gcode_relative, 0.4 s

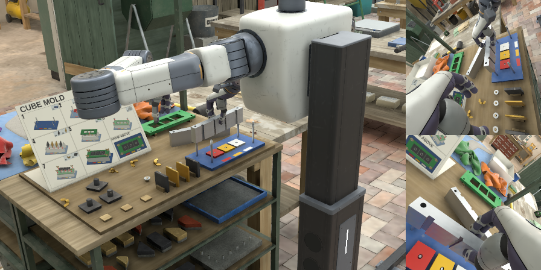R 449 -85 134, 2 -1 -100, 100 5 2, 17, tips 15 30 124, 23 62 125, 6 62 126, -10 43 56, -22 42 51. L 385 211 263, 0 0 -100, -53 85 0, 61, tips 15 -9 125, 24 -85 126, 6 -84 126, -10 -40 66, -22 -39 60. Base. Camera -837 1092 861, 69 -59 -41, -67 -75 -4

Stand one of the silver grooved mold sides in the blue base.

T1 G91 G1 X0.0 Y0.3 Z-10.4 A0.0 B0.0 C0.0 S2.1
